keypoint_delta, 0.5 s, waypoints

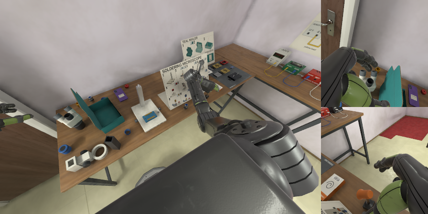R 353 528 585, 42 74 53, 81 -4 -59, 96, tips 15 -12 123, 23 106 124, 6 106 125, -10 40 66, -21 39 59. L -448 278 188, 30 57 76, 93 0 -37, 68, tips 15 -5 125, 24 -88 126, 6 -88 125, -10 -40 65, -21 -39 59. Base. Head -29 53. Camera 665, 0 80 60, 100 0 0

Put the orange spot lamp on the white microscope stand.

R500500497507495506496507492t500500500i499500500r500500500l500500500 L500500499t500500500i500499500m500499500r500500500l501500499 B500500501
